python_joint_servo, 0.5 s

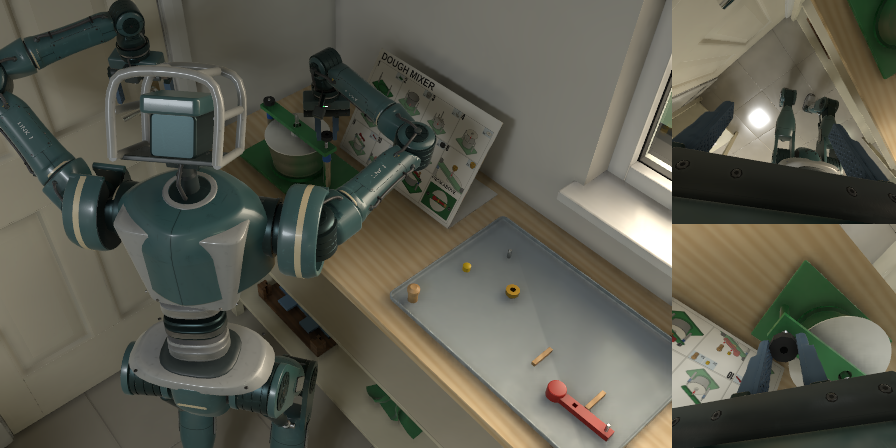R joints 94 36 -82 89 -87 100 -139, 504 -167 1009, 0 0 -100, -21 98 0, 29. L joints 151 47 -119 108 132 -97 53, 357 218 1177, 0 0 -100, 0 -100 0, 110. Torso joints 370. Base. Camera -905 -449 2203, 68 13 -73, 17 -98 -1
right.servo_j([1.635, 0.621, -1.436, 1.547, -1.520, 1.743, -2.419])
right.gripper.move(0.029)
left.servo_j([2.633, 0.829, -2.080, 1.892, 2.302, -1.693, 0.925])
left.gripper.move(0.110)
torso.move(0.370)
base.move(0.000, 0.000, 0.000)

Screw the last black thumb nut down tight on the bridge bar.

right.servo_j([1.611, 0.625, -1.445, 1.556, -1.537, 1.719, -2.417])
right.gripper.move(0.000)
left.servo_j([2.632, 0.828, -2.080, 1.890, 2.301, -1.693, 0.924])
